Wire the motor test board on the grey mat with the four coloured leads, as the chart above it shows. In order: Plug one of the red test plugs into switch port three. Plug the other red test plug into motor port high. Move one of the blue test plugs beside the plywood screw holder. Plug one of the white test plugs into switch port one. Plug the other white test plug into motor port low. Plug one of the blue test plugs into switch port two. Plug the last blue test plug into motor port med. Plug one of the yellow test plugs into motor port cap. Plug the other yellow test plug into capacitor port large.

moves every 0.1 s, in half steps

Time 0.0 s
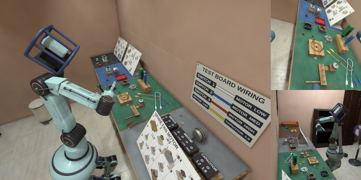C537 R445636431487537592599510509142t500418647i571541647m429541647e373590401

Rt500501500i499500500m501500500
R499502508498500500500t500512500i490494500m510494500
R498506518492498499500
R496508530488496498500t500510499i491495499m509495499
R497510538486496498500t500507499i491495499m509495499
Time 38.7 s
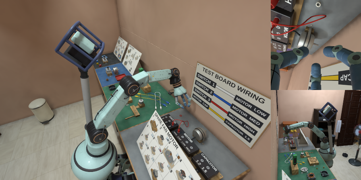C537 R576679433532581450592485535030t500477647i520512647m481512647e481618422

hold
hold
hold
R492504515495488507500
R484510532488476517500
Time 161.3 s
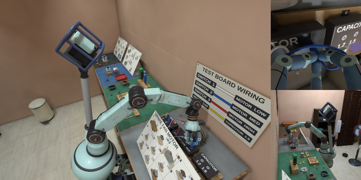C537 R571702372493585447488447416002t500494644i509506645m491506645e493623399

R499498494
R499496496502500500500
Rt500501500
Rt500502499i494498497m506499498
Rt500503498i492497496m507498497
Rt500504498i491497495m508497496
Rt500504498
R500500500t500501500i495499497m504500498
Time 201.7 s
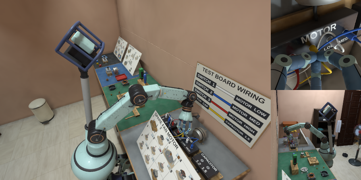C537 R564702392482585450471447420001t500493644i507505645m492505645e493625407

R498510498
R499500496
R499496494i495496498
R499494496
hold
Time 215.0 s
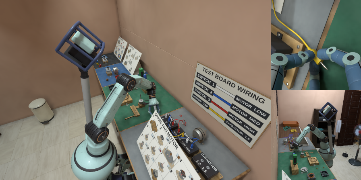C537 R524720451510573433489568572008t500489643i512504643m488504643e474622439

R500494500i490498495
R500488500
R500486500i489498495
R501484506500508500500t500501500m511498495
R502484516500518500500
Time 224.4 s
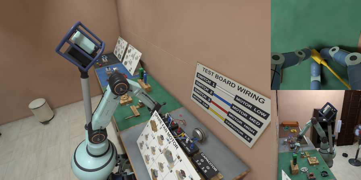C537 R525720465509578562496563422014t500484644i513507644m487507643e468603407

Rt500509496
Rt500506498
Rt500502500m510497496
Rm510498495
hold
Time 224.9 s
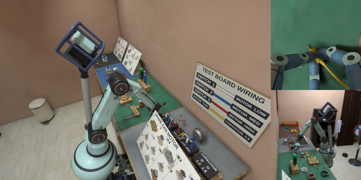C537 R525720465510578562497563422007t500491642i512504643m488504643e468603407

Ri490498496
R500496500m510498495
R500492500i489499495
R500488500
R500486500
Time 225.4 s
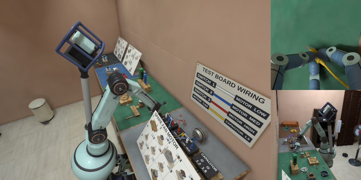C537 R525718465510578562497563422007t500491642i512504643m488504643e467603407

R500482500m511499495
R500478500
R500470500
R500464500
R500460500
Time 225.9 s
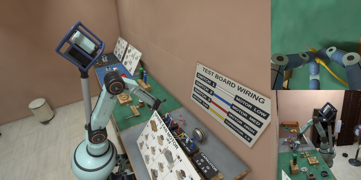C537 R525710465510578562496563422007t500491642i512504643m488504643e463600405

R500462500i489499495
R500476500
hold
hold
Rm512499495
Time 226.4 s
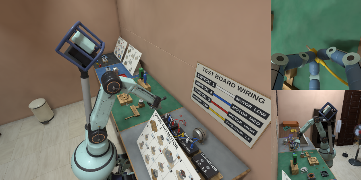C537 R526706465510578562496563422007t500491642i512504643m488504643e459598404

hold
hold
R500496500i488499495m512499494
R500484500e500484500
R500468500i490497495m509497495e500468500
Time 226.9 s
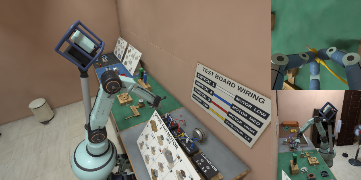C537 R525703465510578562497563422007t500491642i512505644m489504643e459597404

R502456500e498458500
R500448500e494458497
R500452500t500501499e496458497
R500456500e500460500
R502458500m510499495e502460500
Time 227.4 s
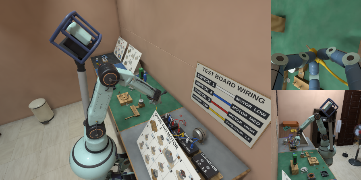C537 R526690465510578562497563422006t500491641i512504643m488503643e458585403

R502458500e500458500
R500458502e500458500
R500460502e502458500
R500460500e504456501
R500462500e506454501
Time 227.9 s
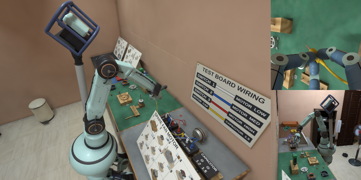C537 R526678465510578562496563422006t500491641i512504643m488503643e458574404

R500470500e512456504
R498486500i490498495e514470504
hold
hold
hold
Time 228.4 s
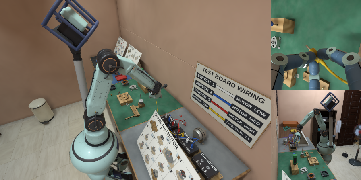C537 R525676465510578562496563422006t500491641i512504643m488503643e461567404

R500496500
R502500500
hold
hold
hold
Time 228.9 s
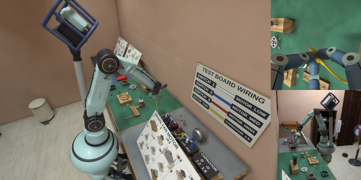C537 R525676465510578562496563422006t500491641i512504643m488503643e460567404

hold
Rt500500501
hold
R503498490500498502500
R510496469499494510500
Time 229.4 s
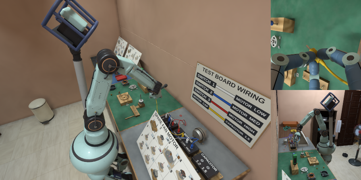C537 R526676463508578562497563422006t500491642i512504643m488503643e461567404

R520496444495492520500t500500499m510500495
R526494423491490525500
R530494409488488529500
R531492405488486533500
R531492405486486532500
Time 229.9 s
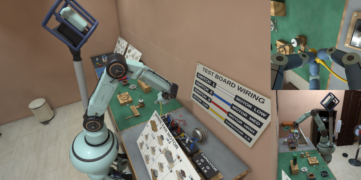C537 R532674441481582555490554416006t500491641i512504643m489504643e471572400

R531492405482486530500
R530492407480486528500
R530494411478488525500
R528496411475488525500i489499495
R526500413473488523500
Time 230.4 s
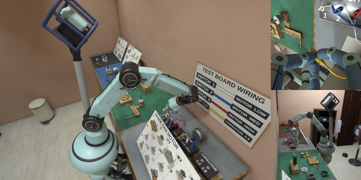C537 R539672415456583535489533406006t500491641i512504643m488504643e486583395

R525504415471488518500t500500501
R525508419470488514500
R524512423466488512500
R524516425464488509500
R524520425465488505500
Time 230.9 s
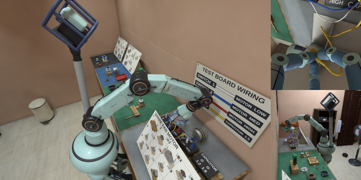C537 R546675392444583505496503400006t500491642i512504643m488504643e498595392

R526520423466488500500
R529520421466488496500
R531520417467488492500
R534518414467488488500
R536516412468488484500
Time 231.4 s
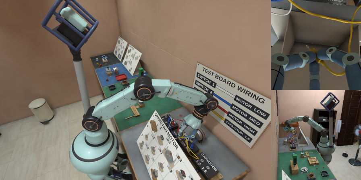C537 R554680368450583475505473404006t500491642i512504643m488504643e502601390

R538514410470488482500
R538514414472486480500
R539514416473486478500
R542516425473486476500
R543520435475486475500m510500496
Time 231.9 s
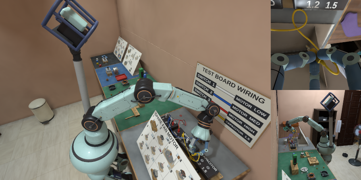C537 R565684345470581449507449414006t500491642i512504643m488504643e503603386

R546522446475484475500
R546526460477482475500
R547534478477482475500t500500499
R547536494479482477500
R545536510481484479500
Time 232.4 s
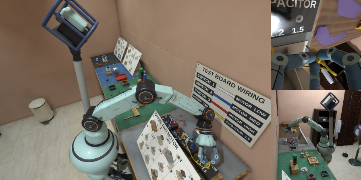C537 R578691336495572431506431428006t500491641i512504643m488504643e504605387

R538534521484486484500i491497495m510497495
R527530524487488488500
R517524520491492493500
R509518511497496496500t500501500
R502510502m509499496
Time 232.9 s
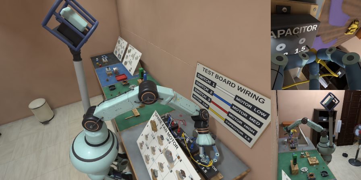C537 R584698340505566425505425434006t500491641i512504643m488503643e507609391

R500504500
hold
hold
R500506500504500499500
R500510500506500497500
R500510500504500499500
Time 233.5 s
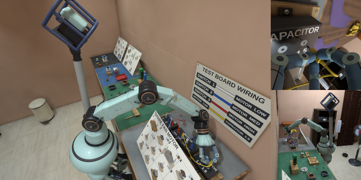C537 R584699340506568427505427432006t500491641i512504643m488503643e507609391

R498508500502500500500
R500508500
R500506500
R500508500
R500508500
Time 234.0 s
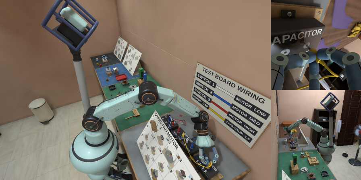C537 R583701340506569428505427431006t500491641i512504643m488503643e507610391

hold
hold
R500506500
R500510500i490499496
R500514500
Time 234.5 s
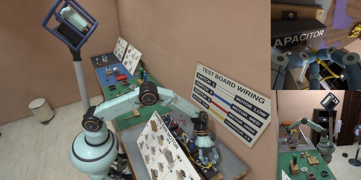C537 R583702341506569428505427431006t500492641i512504643m488503643e508611391

R500514500i491497495
hold
hold
R500504498
hold
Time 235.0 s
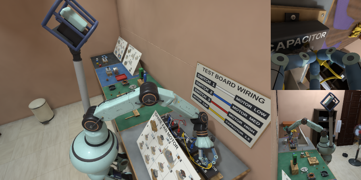C537 R584704341506569428505427431005t500492641i511504643m489504643e508612391

hold
Ri491498496
hold
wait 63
Rt500498501i493499497m507498497
Rt500494503i499502500m501502500
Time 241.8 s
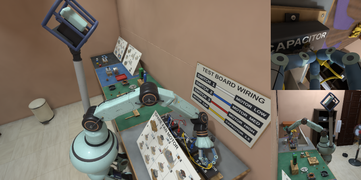C537 R584704341506569428505427431006t500491642i511503643m489504643e508612391

R501498496510500501500t500489505i505506503m495505503
R501488492524498505500t500492504i505506504m494506504
R501484490524498503500t500500502
R501492496
R500498500504500501500t500504500i501501500
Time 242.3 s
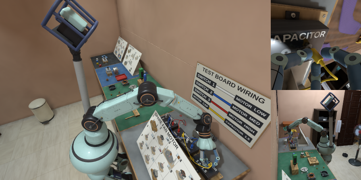C537 R583703340505578437506437422019t500485646i516509647m483510647e506608387

Rt500504500
Rt500504500
Rt500504500
Rt500500499i499499499m502499499
Rt500504497i494496497m506496497
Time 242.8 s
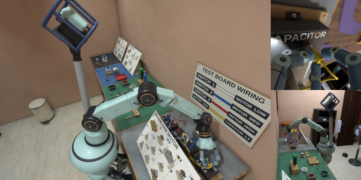C537 R584702340505578438507438422016t500488646i516509646m484509646e506608387

Ri493496497m507496496
Ri495497498m505497498
Rt500503499i496498499m504498499
Rt500504498i495498498m505498498
R500500502496500499500t500505498i494497497m506497497
R499502504492500499500t500506497i493496496m508496496
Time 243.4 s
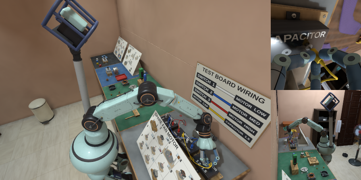C537 R584702340505577437507437423009t500491645i513507645m487507645e506608387

R499502506492500499500i492496496m509496496
Rt500506497i491495495m510495495
Rt500506497i489495494m510495494
Rt500507497i488495494m511494494
Ri487495493m512494493
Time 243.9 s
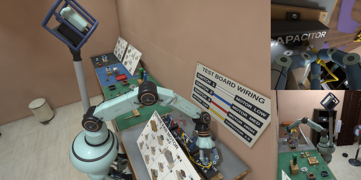C537 R584702341506575434506434425007t500493644i512506644m488506644e507609389

R500502500
R500504498m513494493
R500508498
R500512498
R500512498
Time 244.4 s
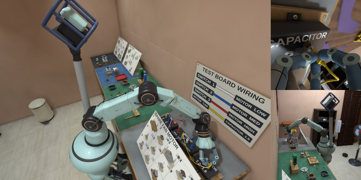C537 R584704341506575434506434425005t500495643i512506644m488506644e507610389

Rm513495493
Ri487495493
Rt500504498
hold
Rt500502499i494498497m506498497
Rt500499500i501500500m499500500
Rt500497500i502501500m498501500
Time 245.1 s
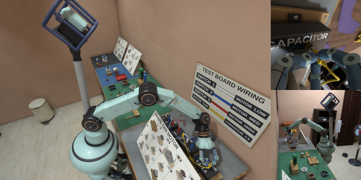C537 R584704341506575434506434425006t500495643i512506644m487506645e507610389

Rt500495500i504502500m497502500
hold
hold
Rt500495501i499500500m501500500
Rt500493502i499500501m500501501
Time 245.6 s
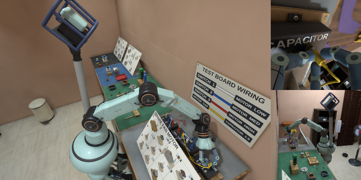C537 R584704340506575434506434425015t500489644i516508644m485508645e507610388

R500494500506500501500t500493503i500501502m499501502
R500482500516500502500t500495502i501501502
R500476498522502501500t500497501i501501501m499501501
R502476498522502501500m499501500
R502482500516500502500i501501500
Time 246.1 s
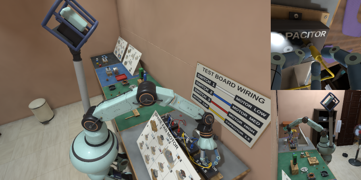C537 R584700341504583445506445417022t500481646i516509646m484510646e505607385

R500492500508500501500t500499500
hold
R500500500t500501500i499500500
Rt500504500i496498500m504498500
hold
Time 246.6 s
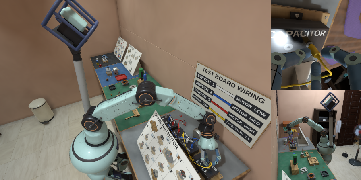C537 R584699341504585448506448415019t500483646i515509646m485509646e505606385

Rt500504500i496498500m504498500
Rt500504500i496498500m504497500
Rt500504500i496498500m504498500
Rt500503499i496497498m504497498
Rt500500501i500499500m501500500
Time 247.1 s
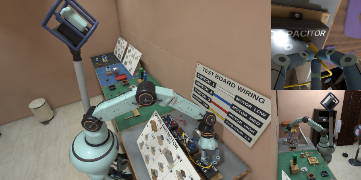C537 R584699341504585448506448415007t500488646i510506646m490506646e505606385

Rt500504498i494496497m506496497
Rt500509496i489494494m511494494
Rt500512494i485492491m515491491
hold
Rt500504498i490496495m510496495
Rt500503499i491497496m509497496
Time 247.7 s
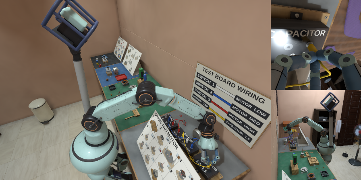C537 R584699341504585448506448415000t500494644i508503645m492503645e505606385

R500508500t500502499i492497496m508497496
R500518502t500502499i493497496m507497496
R498524502t500505497i488494493m512494493
R500526502i490495494m510494494
R500528500t500501500i494497498m506497498
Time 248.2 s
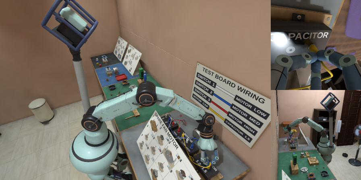C537 R584702341504585448506447415001t500494644i508505645m492505645e505607385

R500522498t500500501
R500516498m506496497
R501506496m506495497
R501500494t500501499i494495497
R499496494t500501499
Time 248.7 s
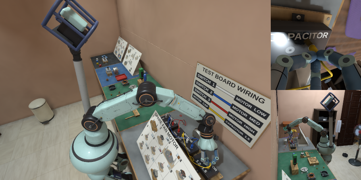C537 R584701341504585448506448415001t500493645i508504646m492504646e505607385

Ri494497497
Rt500503499i493497497m507497497
Rt500504498i491497496m508497496
Rt500503499i493498497m507498497
R500500500m507497497
Rt500501499i495499497m505498497
Rt500496500i500502499m499502499
Rt500490501i506506500m493505500
Rt500490501i508506501m492506501
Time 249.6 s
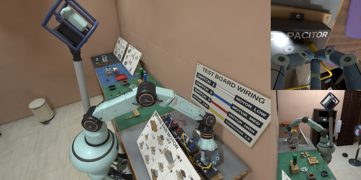C537 R583701341504585448506448415010t500486646i511506645m489506645e505607384

Rt500493501i508506501m493506501
Ri504503501m496503501
hold
Rt500498500i501501500m498501500
R500496500t500496500i503502500m497502500
R500490502
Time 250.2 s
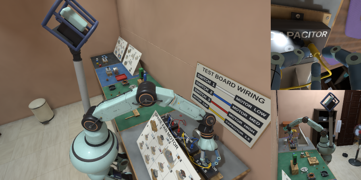C537 R583701341504585448506448415026t500479646i518511646m482511646e505606384

R499480506i502501500
R501470510
R500460512
R498452514t500499500i501501500m499501500
R498436518t500495500i504502500m496502500
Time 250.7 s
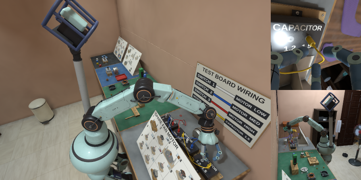C537 R583690344504585448506448415030t500477646i520512646m480512646e502602386

R497420520t500498500i501501500m499500500
R497410522t500493500i507504500m493504500
R497406522t500497500i503501500m497502500
R499410522t500491500i509505500m491505500
R499418522t500496500i503502500m496502500
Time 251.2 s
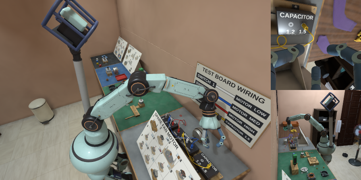C537 R583666350504585448506448415048t500467647i528516647m472516647e496593389

R500430518t500492500i508505500m492504500
R498450512
R499470508
Rt500498500i502501500
R500498500
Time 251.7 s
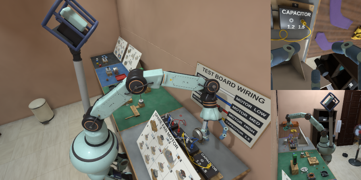C537 R583656352504585448506448415062t500461647i534520647m466519647e494591391

hold
hold
hold
hold
hold
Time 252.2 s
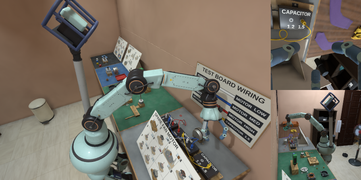C537 R583656352504585448506448415062t500461647i534520647m466519647e494591391

hold
hold
hold
hold
hold
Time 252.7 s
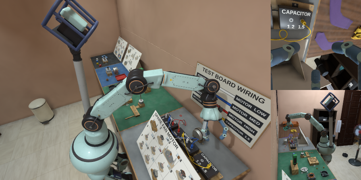C537 R583656352504585448506448415062t500461647i534520647m466519647e494591391

done
